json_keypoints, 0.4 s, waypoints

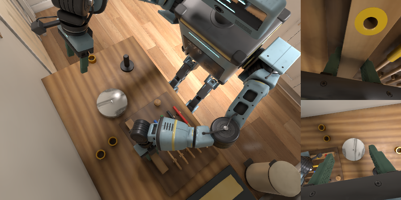R 619 -190 421, 30 0 -95, -6 -100 -2, 70. L 597 179 29, 3 47 -88, -100 9 1, 36. Base. Camera 692 192 925, -29 -24 -93, -73 68 5
{"right": {"points": [583.2, -190.3, 536.0, 621.6, -145.4, 422.3, 616.5, -234.9, 420.6]}, "left": {"points": [592.9, 122.9, 134.7, 569.3, 181.5, 28.9, 624.9, 176.3, 28.4]}, "base": [0.0, 0.0, 0.000]}

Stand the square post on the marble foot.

{"right": {"points": [582.6, -190.2, 536.5, 621.0, -145.4, 422.8, 615.9, -234.9, 421.2]}, "left": {"points": [584.0, 110.2, 205.0, 581.2, 155.9, 93.6, 601.2, 155.6, 94.8]}}
